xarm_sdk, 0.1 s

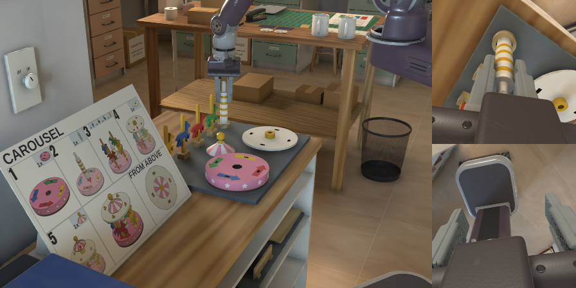R 311 -160 988, 0 0 -100, 0 -100 0, 94. L 525 383 865, 1 1 -100, -53 -85 -1, 23. Base. Camera -824 1118 1422, 80 -42 -42, -47 -88 -1
right.set_servo_cartesian([311.1, -160.3, 987.6, 180.0, 0.1, 0.0])
right.set_gripper_position(850)
left.set_servo_cartesian([525.2, 382.9, 865.0, -179.5, 0.0, -32.0])
left.set_gripper_position(207)
base.move(0.0, 0.0, 0.0)

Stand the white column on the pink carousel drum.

right.set_servo_cartesian([311.0, -160.4, 987.7, 180.0, 0.1, 0.0])
left.set_servo_cartesian([519.1, 384.5, 894.4, -179.3, -0.1, -32.0])
left.set_gripper_position(0)
